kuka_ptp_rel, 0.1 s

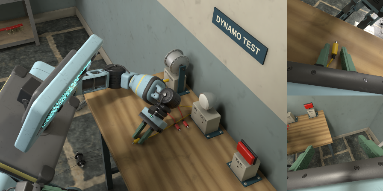R joints 62 99 43 130 -66 85 28, 352 -327 368, 79 24 -56, 37 -92 12, 110. L joints 97 50 -58 96 -55 101 -86, 441 208 16, -56 -55 -62, -71 71 1, 28. Torso joints 244. Base. Camera 551 -675 1067, -7 73 -67, 99 10 0

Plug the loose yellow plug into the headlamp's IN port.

L: GRIP(0.0)
